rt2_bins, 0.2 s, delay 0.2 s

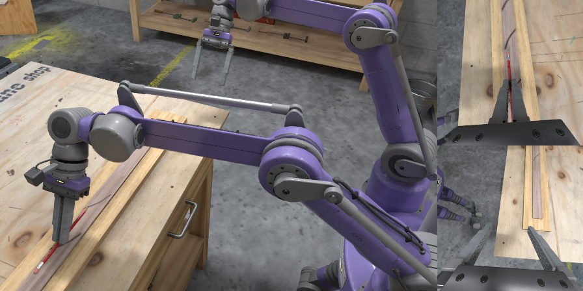R 551 -239 164, -1 55 -83, 100 0 0, 80. L 662 330 70, -1 50 -87, 100 0 -1, 6. Camera 249 623 708, 21 -72 -66, -94 -33 6

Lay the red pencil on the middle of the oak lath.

0 128 128 128 128 128 128 0 128 129 122 128 128 128 254
